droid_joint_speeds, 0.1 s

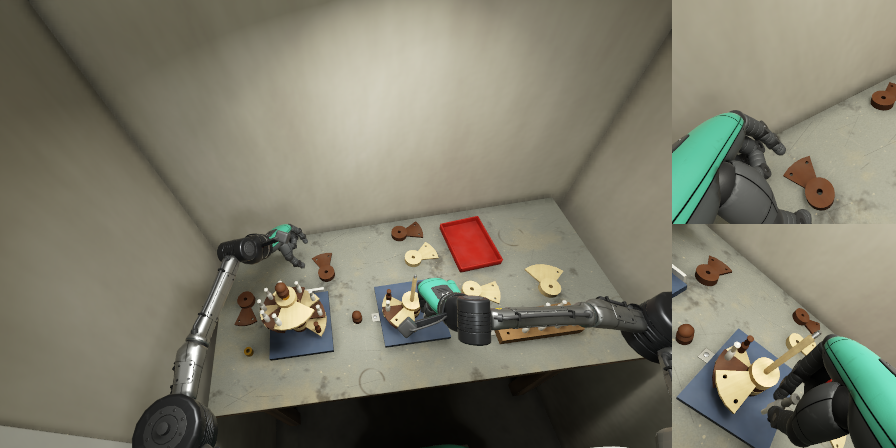R joints 87 34 -76 123 53 -95 80, 438 -10 1016, -2 4 -100, 100 6 -2, 0, tips 15 35 124, 16 56 126, 6 45 63, -10 42 56, -22 42 51. L joints 102 52 -99 68 116 -48 7, 655 260 1012, -7 -42 -90, -99 16 0, 41, tips 15 -8 124, 15 -85 125, 6 -43 74, -10 -40 66, -21 -39 59. Torso joints 259. Base. Camera 158 139 1741, 62 2 -79, -11 -99 -12

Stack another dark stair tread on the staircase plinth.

[0.01, -0.75, -0.17, -0.77, -0.19, -0.29, 0.52, 1.00, 0.000, 0.000, 0.000, 0.000, 0.000, 0.000, 0.000, 0.000, 0.000, 0.000, 0.000, 0.000, 0.000, 0.000, 0.000, -0.15, 0.09, -0.03, -0.38, 0.05, 0.09, 0.00, 0.57, 0.000, 0.000, 0.000, 0.000, 0.000, 0.000, 0.000, 0.000, 0.000, 0.000, 0.000, 0.000, 0.000, 0.000, 0.000, 0.017, 0.000, 0.000, 0.00]
